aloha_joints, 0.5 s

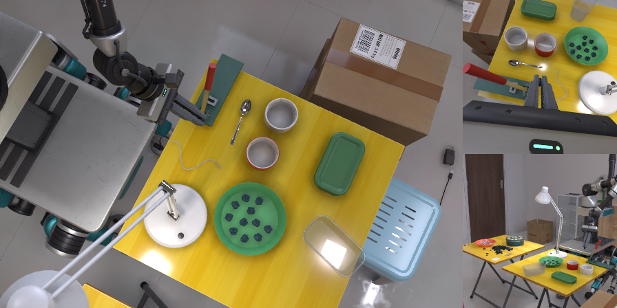R joints -79 69 -36 136 -5 -39 -110, 392 199 133, 57 8 -82, 9 -100 -3, 7. Torso joints 166. Camera 589 -22 1126, -8 17 -98, 90 44 0
[-1.387, 1.199, -0.634, 2.371, -0.085, -0.674, -1.926, 0.05, 0.166]

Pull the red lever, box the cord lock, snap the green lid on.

[-0.986, 1.141, -0.709, 2.125, -0.511, -0.639, -1.910, 0.00, 0.165]
